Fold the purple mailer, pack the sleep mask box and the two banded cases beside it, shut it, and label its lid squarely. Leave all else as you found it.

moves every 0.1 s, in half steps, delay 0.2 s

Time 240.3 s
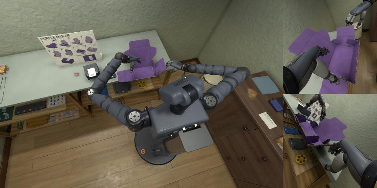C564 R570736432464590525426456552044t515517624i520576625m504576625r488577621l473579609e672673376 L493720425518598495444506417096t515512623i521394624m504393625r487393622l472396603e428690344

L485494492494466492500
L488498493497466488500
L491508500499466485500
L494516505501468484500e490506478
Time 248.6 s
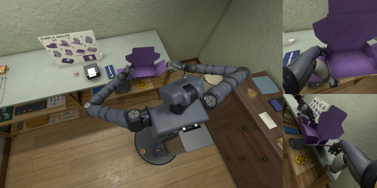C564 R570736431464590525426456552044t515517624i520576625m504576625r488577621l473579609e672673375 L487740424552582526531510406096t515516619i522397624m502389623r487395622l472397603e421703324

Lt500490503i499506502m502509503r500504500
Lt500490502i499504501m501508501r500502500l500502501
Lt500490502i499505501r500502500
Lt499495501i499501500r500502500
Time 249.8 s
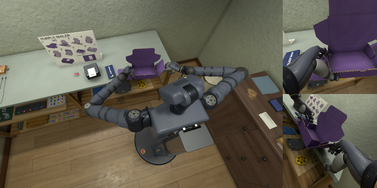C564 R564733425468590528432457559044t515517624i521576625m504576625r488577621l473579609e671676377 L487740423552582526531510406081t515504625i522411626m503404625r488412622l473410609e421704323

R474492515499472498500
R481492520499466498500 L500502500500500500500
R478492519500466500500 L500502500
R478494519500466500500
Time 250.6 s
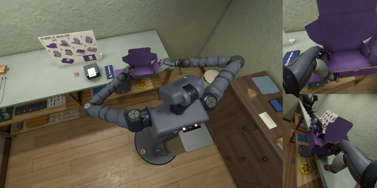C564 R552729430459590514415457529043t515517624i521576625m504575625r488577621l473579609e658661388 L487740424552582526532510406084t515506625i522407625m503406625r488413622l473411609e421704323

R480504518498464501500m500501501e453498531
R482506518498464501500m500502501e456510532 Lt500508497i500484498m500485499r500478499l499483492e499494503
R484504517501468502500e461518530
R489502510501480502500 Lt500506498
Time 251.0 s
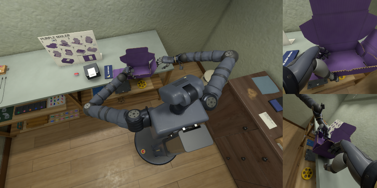C564 R548730433455589502411455505044t515517624i521576625m504576625r488577621l473579609e647656395 L487741423552582526532510406083t515506625i521408625m504407625r488412622l473410609e421704323

Rm499501500 Lt500501500i500499500m500498500r500498500l500498499
Lt500502500i500499500m500498500r500499500l500499499
hold
Rm500500499
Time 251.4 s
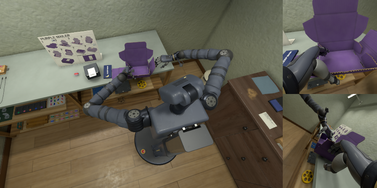C564 R546730435455589497411455494044t515517624i521576625m504577626r488577621l473579609e641658399 L487740424552582526531510406096t515513623i521394624m503393625r488392621l472395602e421703323

Ll500497498
R503502501 Lm501500500
R519506502m501500500e515510495
R537512504e532518487
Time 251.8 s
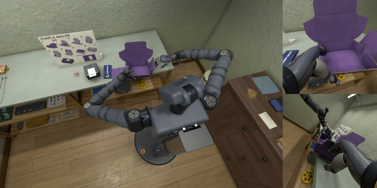C564 R546730435455589497411454494044t515517624i521576625m503576625r488577621l473579609e642658399 L487740424552582526531510406096t515515622i521392623m504392625r487391621l473396602e421703323

R546516504e537524485
R544518504e533528486 L500496500
R525512501e519520493 L488486499
R509504500 L479476497
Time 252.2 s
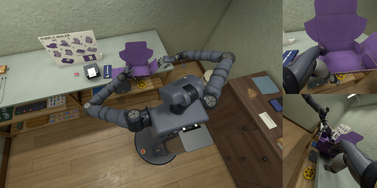C564 R554733436455589497411454494044t515517624i521576625m504576625r488577621l473579609e647662397 L487740423552582526531510406096t515515622i521392623m504392625r487391621l473395602e421703323

L477458498
L483442497
L499434494
L514438493501502502500
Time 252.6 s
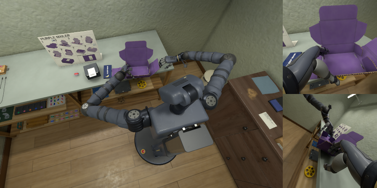C564 R556734436455589497411454494044t515517624i521576625m504576625r488577621l473579609e650664396 L483733423552581526532510406096t515515622i521392623m504392625r487391621l473395602e419700321

L515460499503514505500
L508486507502528510500
L502500510504534514500
L501500511506534513500
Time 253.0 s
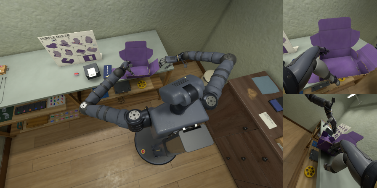C564 R556734436455589497411454494044t515517624i521576625m504576625r488577621l473579609e650664396 L485723422551583523524512404096t515515622i521392623m504392625r487391621l473395602e418695322

L502500510506534513500e502486514
L504500509506534513500
L502500510506534513500
L502502510504534514500
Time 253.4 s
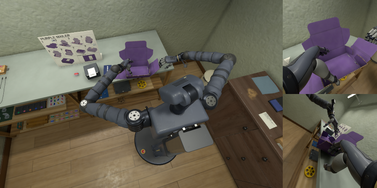C564 R556734436455589497411454494044t515517624i521576625m504576625r488577621l473579609e650664396 L485723424547587514497517401096t515515622i521392623m504392625r487391621l473395602e419693325

L502500510505532515500
L504500509507532514500
L504500509506534513500
L504500509506534513500
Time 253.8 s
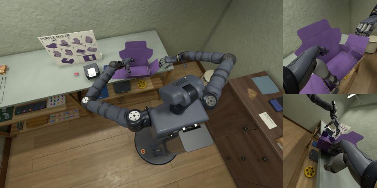C564 R556734436455589497411454494044t515517624i521576625m504576625r488577621l473579609e650664396 L486723426540591506471519406096t515515622i521392623m504392625r487391621l473395602e421693330

L504500509506534513500
L503500507504534514500
L503500507504534514500
L504500509506534513500
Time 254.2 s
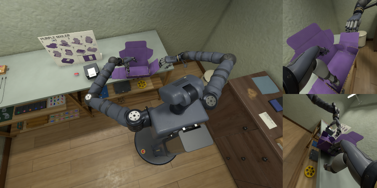C564 R556734436455589497411454494044t515517624i521576625m504576625r488577621l473579609e650664396 L486724428532595500446518418096t515515622i521392623m504392625r487391621l473395602e424694336

L504500509506534513500e520492533
L504500509506532513500
L504500509505532515500
L503502507505534515500
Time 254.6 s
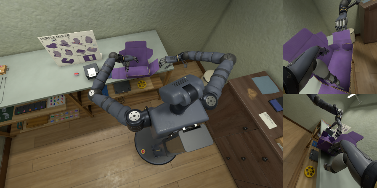C564 R556734436455589497411455494044t515517624i521576625m504576625r488577621l473579609e650664396 L487724430523597497425515435096t515515622i521392623m504392625r487391621l473395602e428693344

L503502507504534514500
L503500507506532513500
L505500506506532513500
L505500506504534514500
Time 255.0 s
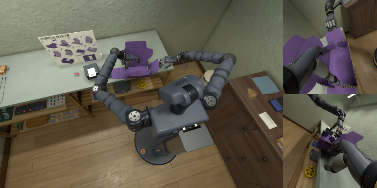C564 R556734436455589497411454494044t515517624i521576625m504576625r488577621l473579609e650664396 L487724431511599496410509457096t515515622i521392623m504392625r487391621l473395602e434692351

L504502509504534514500
L503500507504530514500
L502500504503518507500
hold
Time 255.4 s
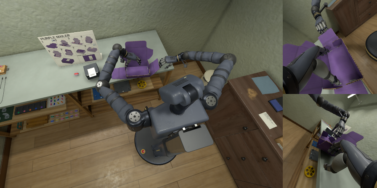C564 R556734436455589497411454494044t515517624i521576625m504576625r488577621l473579609e650664396 L488724433501600499402501481096t515515622i521392623m504392625r487391621l473395602e440690358

hold
hold
hold
hold
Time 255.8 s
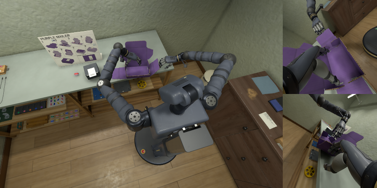C564 R556734436455589497411454494044t515517624i521576625m504576625r488577621l473579609e650664396 L488724434499600500401499486096t515515622i521392623m504392625r487391621l473395602e442689360

Lt500499500i500501500l499498499
Lt500498501i500502501m500501501r500501500l499499499
Lm500502501l499500500
Lr500502501
Lr500501501l500501501
hold
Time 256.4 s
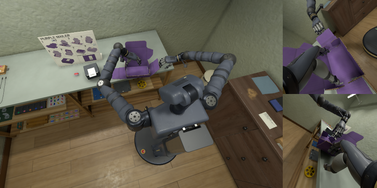C564 R556734436455589497411454494044t515517624i521576625m504576625r488577621l473579609e650664396 L488724434499600500401499486096t515513623i521394624m504393625r488393621l472395602e442689360

hold
L500526500t500491502i500504502m500504500r500504500l500503502
L502552499501502502500t500483501i500512501m500512499r500512500l501509504e498516496
L502564499t500485501i500513501m500511500l501509504
L500560500500500500500t500489500i500511500m500512500r500511500l500507503
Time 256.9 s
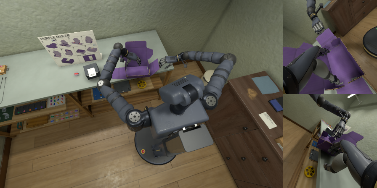C564 R556734436455589497411454494044t515517624i521576625m504576625r488577621l473579609e650664396 L488726434499600500401499486096t515511623i521395625m504395626r488394622l472396603e442690360

L499560498i500504500m499511500r500510500l500508503
R498500501 L499558498t500496500i500504500m499505500r500504500
R491498504 L500554500t500498500i500504500m500504500r500504500
R486494507e494504505 L500546500
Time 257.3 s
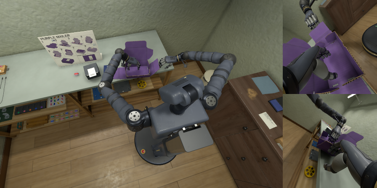C564 R556734436455589497411454494044t515517624i521576625m504576625r488577621l473579609e650664396 L488740433498600500401498486068t515494625i521410626m504411625r488410622l472407608e442696359

R485494510e494506505 L500538500t500492500i500503500m500503500
R486494509e494506505 L499530498t500500499i500501500m500501500
R473492504e492506506 L497530499t500502500
R459492502e484508512 L497530499
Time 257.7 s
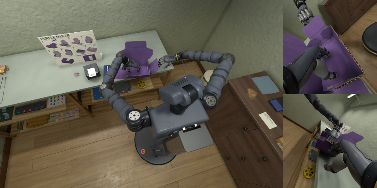C564 R554733437455589497411455494044t515517624i521576625m504576625r488577621l473579609e648665397 L488749434499600500401499486060t515490625i521415625m504415625r488413622l473411609e443700359

R446492499e477500513 Lm500498500
R444490498m499500501e468498517 Lt500502500i500498500m500497501
R444492498 Lt501502500
R449498500 Lt501503500i500497500
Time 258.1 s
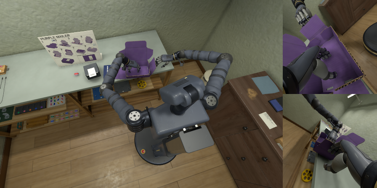C564 R546731437455589497411454494044t515517624i521576625m504576625r488577621l473579609e644666399 L489749434500600501401500486060t515491624i521416625m504416625r488413622l473411609e443701359

R458502500 Lm500497501
R467504500
R477506502 Li500496501
R482506504
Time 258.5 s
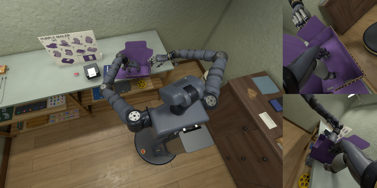C564 R535730436455589497411454494044t515517624i521576625m503576626r488577621l473579609e638666403 L489749434500600501401500486060t515491624i521416625m504416625r488413622l473411609e443701359

Rm501501500 Lt501504501
R495502504 Li500495500m500496501
Lt501504500i500495500
Lt501505500
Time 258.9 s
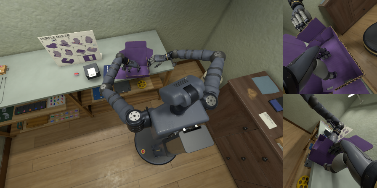C564 R532730435454589497411454494044t515517624i521576625m504575626r488577621l473579609e635666404 L489749434500600501401500486060t515491624i521416626m504415625r488413622l473411609e443701359

Rm500502499
Li500494500
R498504505m500502500
R496506506
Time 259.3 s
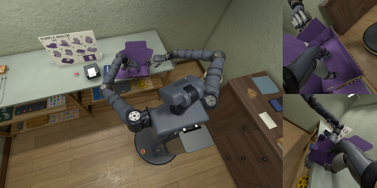C564 R532730435454589497411454494044t515517624i521576625m504575625r488577621l473579609e635666404 L489749434500600501401500486061t515492625i521416625m504415625r488413622l473411609e443701359

Lt500504499
R496504506 Li500494500
hold
Li500494500
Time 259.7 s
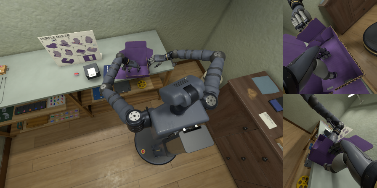C564 R531730436454589497411454494044t515517624i521576625m504576625r488577621l473579609e635666404 L488749434500600501401500486063t515493624i521415625m504414625r488413622l473411609e443701359

Rm499502501
R490504502
R470508501 Lt500501501m499497502
R454514502m500501500 Lt500500501
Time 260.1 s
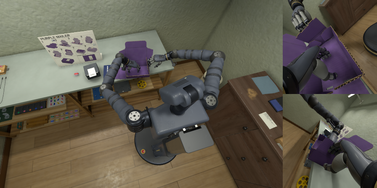C564 R531730436454589497411454494044t515517624i521576625m504577625r488577621l473579609e635667404 L488749433501600501401501486064t515494624i521415625m504414625r488413622l473411609e443701358

R453520503498500501500
R458524505 Li500496500m500497501
R465526506i499504500 Lt501487499i500506500m500502500
R474526506i499505501 Lt502472497i500515500m500506500
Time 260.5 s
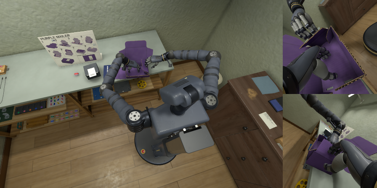C564 R523733435454589497412454494042t515517624i521573625m504576625r488577621l473579609e629668406 L489749433500600501401500486067t515495625i521411625m504415625r488413622l473411609e443701358

R487530506i499504501 Lt503458492i499523498m500511499
R498526505500502500500i500501500 Lt503464493m500509499
R500522504500502500500i500499499 Lt499514502i500506500m500498501r500504500l500503500
Ri501498500 Lt498533505i501501500m500490501r500499499l500501500
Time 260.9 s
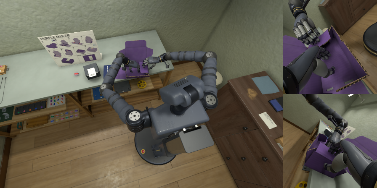C564 R519736435453588497412453494045t515517624i520578626m504577624r488577621l473579609e625672408 L489749433501600501401501486031t517464621i520414625m504423624r488415622l473411609e443701359

Rm500499502 Lr500497499
Lt498525502i501501501m500490501r500496499l500498500
Rm499499502 Lt498524501m500490501r500496500
R498518505m499499502 Lt498523500i501503501m500490501
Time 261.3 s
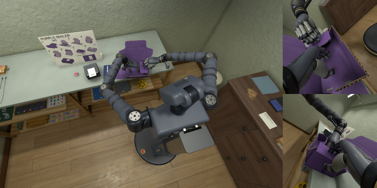C564 R519736435452588498413452494045t515517624i521577626m504578625r488577621l473579609e626674408 L489749433500600501401501486046t516478623i521413625m504420624r488416621l473412609e443701359

Ri500499499 Lt499521500i501504501m500491501
R498518505 L494530501497502504500i501505501m500491501
R503508505497500495500 Lt500497500m500491501r500501500
R510494506498500492500 Lt500491500i501508500
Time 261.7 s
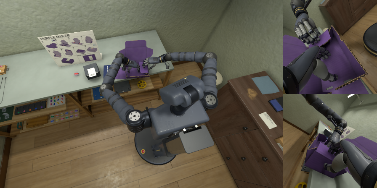C564 R519736435452588497413452494044t515517624i521576625m504577625r488577621l473579609e626674408 L488749433501600501401501486074t514502624i521410625m504416625r488413622l473412609e443701358

R519486507m500499501 L497528499t500488500i501509500
R525484506m500497500 Lt500488500i500510500m499493501
R520492506 Lt500489500i500511500
Lt500490501m499494502
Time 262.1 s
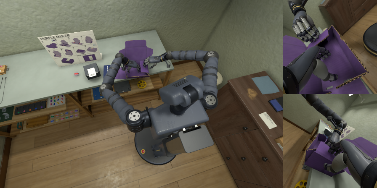C564 R522734436454589497411454494045t515517624i521576625m504578627r488577621l473579609e627670407 L488749434501600501401501486071t515498624i522410625m504413625r488413622l473412609e443701358

Rm500497499 Lt500491501i500511501
Lt501491501
Rm500497499 Lt501491500i500510500
Lm500495502
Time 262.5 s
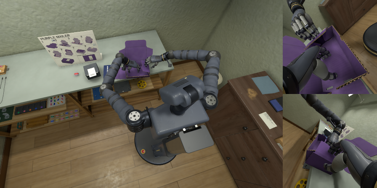C564 R524732436454589497411454494044t515517624i521576625m504576626r488577621l473579609e629668406 L488749433500600501401500486065t515494624i522413626m504413625r488413622l473412609e443701359

R500506504m501498499 Lt501492500
R504506505 Li499509500
R510504506 Li499507500m500495502
R509504505 L497522499i499505500
Ri500500501m500501500 L496510502m500496501
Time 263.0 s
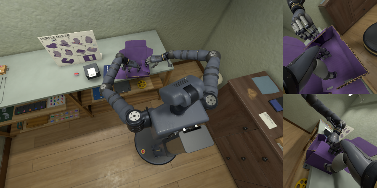C564 R524732436455589497411455494043t515517624i521576625m504575625r488577621l473579609e629668406 L488749434500600501401501487060t515491624i522418626m504413625r488413622l473412609e443701359

L491476500t500497500i499503500
Rm500502500 L484432499t500503500i500499500e489462501
Ri499498500 L479400499t499506500i500494500m500502500e486442502
L480396496i501493500m500504499
